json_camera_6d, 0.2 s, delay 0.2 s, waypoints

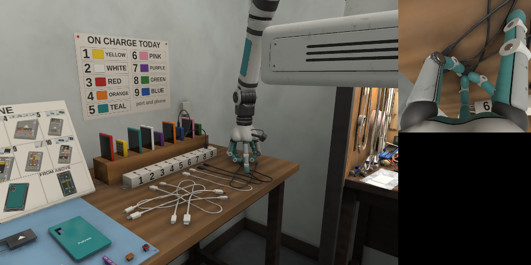R 171 114 1030, 1 97 23, -94 -7 34, 15, tips 0 -14 133, 102 -33 138, 8 13 133, -9 13 133, -102 -33 139. Base. Camera 354, -1 -97 -23
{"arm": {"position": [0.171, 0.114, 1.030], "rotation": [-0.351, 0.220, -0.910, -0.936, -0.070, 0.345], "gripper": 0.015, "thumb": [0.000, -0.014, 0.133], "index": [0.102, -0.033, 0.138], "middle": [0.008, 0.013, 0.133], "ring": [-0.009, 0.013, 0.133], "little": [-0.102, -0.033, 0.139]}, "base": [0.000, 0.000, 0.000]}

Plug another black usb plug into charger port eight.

{"arm": {"position": [0.170, 0.109, 1.030], "rotation": [-0.340, 0.221, -0.914, -0.941, -0.068, 0.333], "gripper": 0.001, "thumb": [0.000, -0.009, 0.130], "index": [0.099, -0.032, 0.141], "middle": [0.005, 0.007, 0.129], "ring": [-0.006, 0.009, 0.130], "little": [-0.100, -0.033, 0.140]}, "base": [0.000, 0.000, 0.000]}
